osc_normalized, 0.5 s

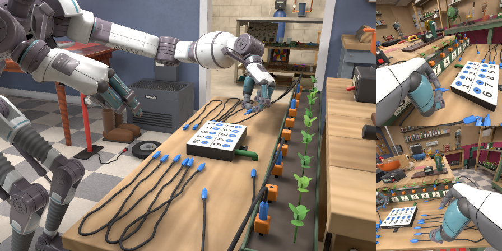R 704 -299 195, 17 63 -76, 97 -25 1, 50, tips 22 10 153, 21 106 155, 9 54 92. L 908 143 62, -8 -38 -92, -78 60 -18, 0, tips 24 -42 133, 27 -68 136, 9 -56 79. Base. Camera 1084 -857 409, -35 86 -37, 93 37 0

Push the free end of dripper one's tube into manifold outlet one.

[0.000, 0.000, 0.000, 0.000, 0.000, 0.000, 0.15, 0.000, 0.000, 0.000, 0.000, 0.000, 0.000, 0.000, 0.000, 0.000, -0.038, -0.082, 0.084, 0.261, -0.434, -0.180, 1.00, 0.000, 0.000, 0.000, 0.000, 0.000, 0.000, 0.000, 0.000, 0.000, 0.000, 0.000, 0.000]
